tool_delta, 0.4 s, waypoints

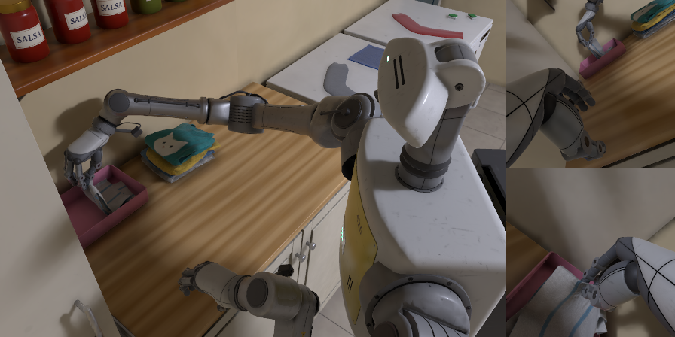R -458 800 840, -23 95 -20, -59 -29 -76, 0, tips 18 48 132, 27 60 136, 5 59 136, -11 52 132. L -100 825 515, -26 95 17, 79 31 -53, 59, tips 13 -13 134, 25 -89 135, 7 -89 135, -12 -89 131. Base. Camera 915, 0 67 75, 100 0 0

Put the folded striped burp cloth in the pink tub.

R503525549510501500500t504531483i494477489m500487493r500501500 L500500500500500500499t500500500i500500500m500500500r500500500 B500500500
